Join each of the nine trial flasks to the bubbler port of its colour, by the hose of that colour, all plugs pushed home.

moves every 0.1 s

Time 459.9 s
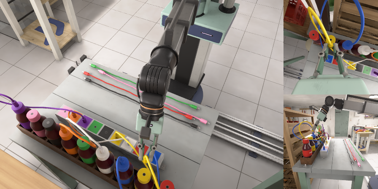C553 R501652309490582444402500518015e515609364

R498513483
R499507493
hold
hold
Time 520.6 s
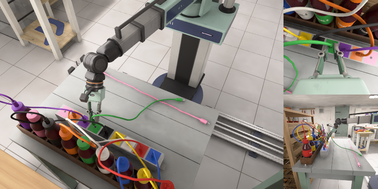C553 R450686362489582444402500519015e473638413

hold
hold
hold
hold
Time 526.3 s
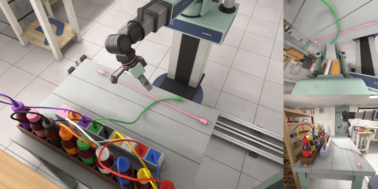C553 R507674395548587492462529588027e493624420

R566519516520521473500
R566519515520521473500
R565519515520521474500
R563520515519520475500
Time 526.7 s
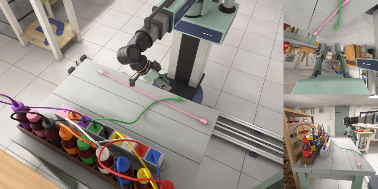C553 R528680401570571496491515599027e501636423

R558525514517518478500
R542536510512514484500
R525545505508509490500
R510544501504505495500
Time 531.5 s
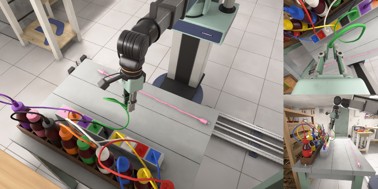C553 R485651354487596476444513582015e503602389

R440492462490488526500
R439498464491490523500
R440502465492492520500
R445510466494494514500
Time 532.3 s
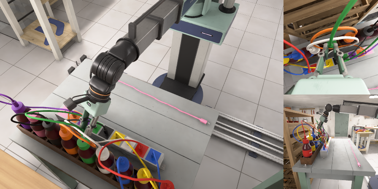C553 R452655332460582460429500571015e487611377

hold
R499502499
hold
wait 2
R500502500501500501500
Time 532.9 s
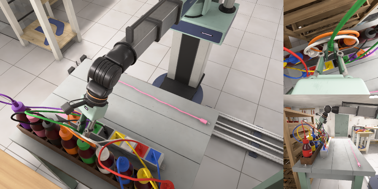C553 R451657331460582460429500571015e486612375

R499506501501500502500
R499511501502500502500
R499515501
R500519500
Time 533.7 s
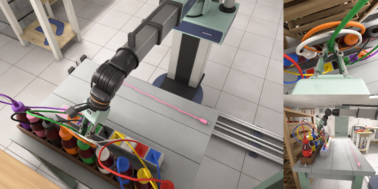C553 R450663331457581459429498571015e487619375

R499512500
R499513500
hold
R499514500
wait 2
R499510500
R499505500
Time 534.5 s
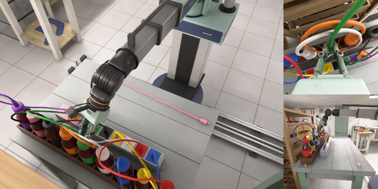C553 R450663331457581459429498571015e487619376

R500502500
R500499500
R500498500
hold
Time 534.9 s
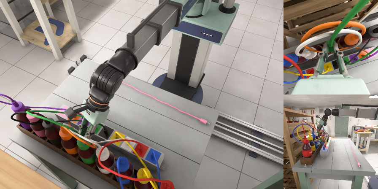C553 R450663331458582461429498571015e486618375

hold
R500498500500500500512
hold
hold
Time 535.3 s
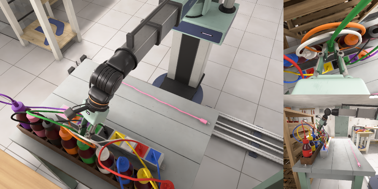C553 R450662331458582461429498571024e486617375

hold
R501500501
R505497505
R512493512
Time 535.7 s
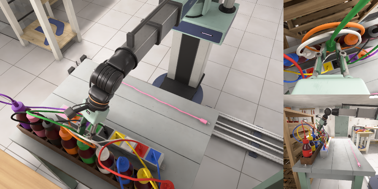C553 R451662331458582461429498571027e487617375

R521487523503498501500
R528482534507495501500
R530482547513490502500
R526485557519485502500
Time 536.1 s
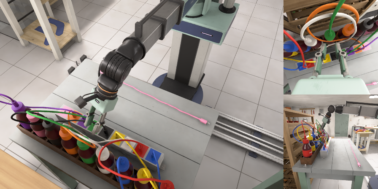C553 R459657341459584464426493567027e494612383

R520489564525481502500
R515493568529478502500
R510497570531477502500
R507501572531477502500
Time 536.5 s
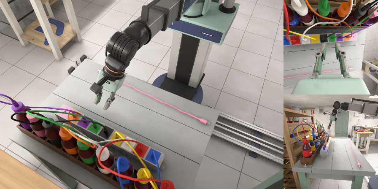C553 R465654362463591481414474543027e498606395

R502506572531477503500
R498510571531477503500
R492516569531476503500
R488521567532477503500
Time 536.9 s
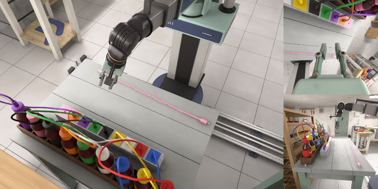C553 R465656386462592503408462508027e499608405

R485525565532477503500
R484527564531477503500
R482528564531477503500
R481529563531477502500
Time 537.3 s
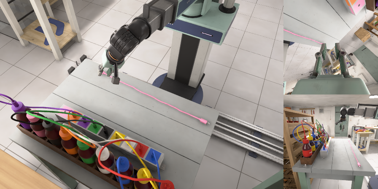C553 R460665407456586524412463470027e499618414

R482528562531477503500
R482528562531477503500
R482527562531476503500
R482528561530477503500
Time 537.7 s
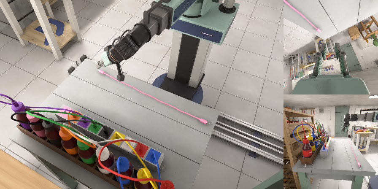C553 R454674428445574539425477438027e500632426

R482530560528479503500
R483533556524481502500
R488541541518486502500
R493548524511491501500
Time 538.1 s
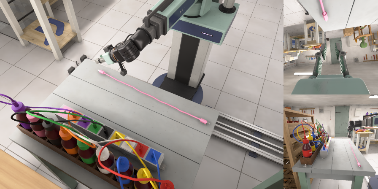C553 R448685446434560545442497419027e502646440

R497546509
R499537502502498500500
R500522500
hold
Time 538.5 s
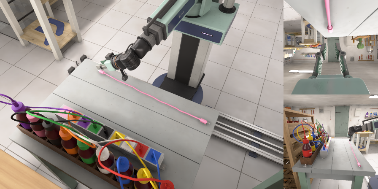C553 R447698449431557545445500416027e502658441

hold
hold
hold
R500505500
R500510500
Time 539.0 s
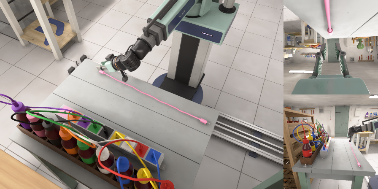C553 R448699449431557545445500416027e502659441

R500515500499499500500
R500517499
R500517499
R500517499
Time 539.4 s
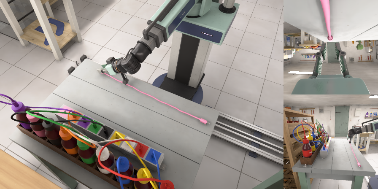C553 R447705449431557544446500416027e502663441

R500516500
R500516500
R500511500
hold
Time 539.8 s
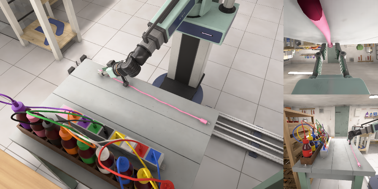C553 R447709448431557544446500416027e502667441

hold
R500501500500500500473
hold
R500500500
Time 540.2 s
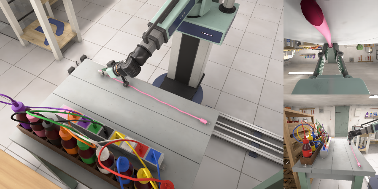C553 R447709449431557544446500416015e502668441

hold
hold
hold
R500492500
R500483500499500499500
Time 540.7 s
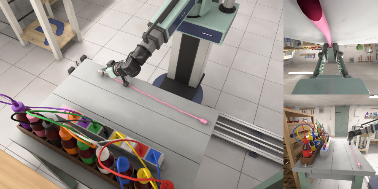C553 R447708448431557544446500416015e502667441

R499470497495502498500
R497461493490506496500
R492460486483511493500
R488462478477514490500
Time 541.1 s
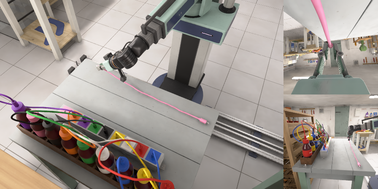C553 R446696446438566541440492421015e499655441

R483469469472517488500
R481475463470518487500
R478481460470518487500
R477484458470518487500
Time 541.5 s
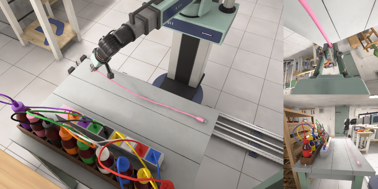C553 R440688434456586526423479440015e485639437

R477485457469518486500
R477484457469519486500
R477484457469519486500
R477484457469519487500
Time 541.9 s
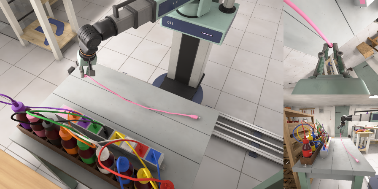C553 R432683420473596502409475466015e469629435

R477485456469519487500
R477486456469518487500
R476489455469518487500
R476494455469518487500
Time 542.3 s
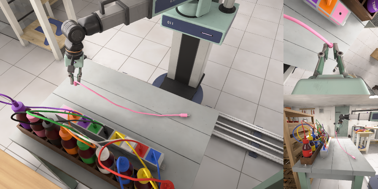C553 R425679405485595472402483494015e455625435

R476500455470518487500
R477506455472517488500
R480513456478513490500
R483518459484510493500
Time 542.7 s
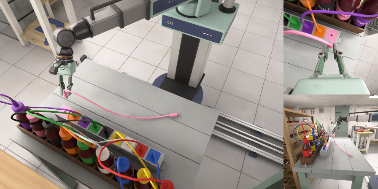C553 R417681390490585448401497515015e445631435

R488520466
R493518474
R496513485
R499506493499500500500
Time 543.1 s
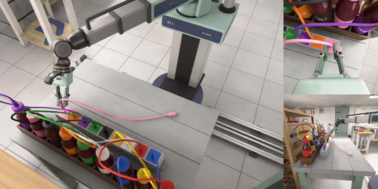C553 R415686382489582444402500519015e441638429

hold
hold
hold
hold
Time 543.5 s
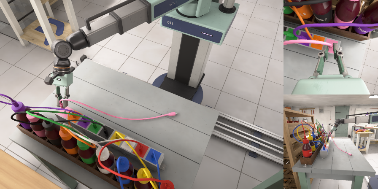C553 R415686382490582443402500519015e441638429

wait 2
R500502500
R500506500501500500500
R500511499
R501516499
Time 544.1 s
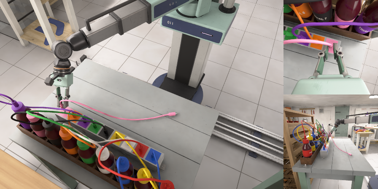C553 R415688382490582444402500519015e441640428

R501518500
R500519500
R500518500
R500518500
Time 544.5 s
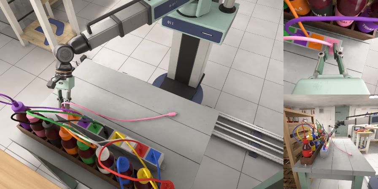C553 R415692382489581443402500519015e441644428

R499516499
hold
R500511499
hold
R500512499
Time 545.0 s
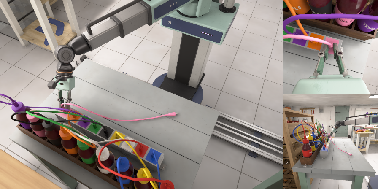C553 R415693382489581442402500519015e441645429

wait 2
R499508499
R499505500
R499501500
R499499500
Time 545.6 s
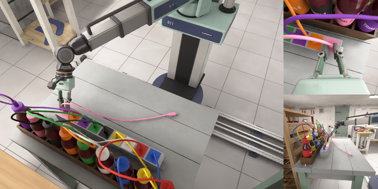C553 R415693382489581443402500519015e441645429

R499498500
hold
hold
R500500500
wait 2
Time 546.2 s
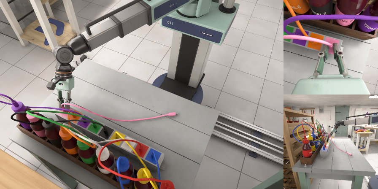C553 R415693382490582444402500518015e441644428

hold
R500500500500500500512
hold
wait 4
R500500501
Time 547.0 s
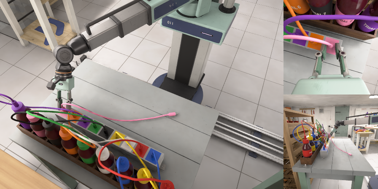C553 R415693382490582444402500518027e441644428

R501497506
R502492514
R507484527501501499500
R513476538502503497500
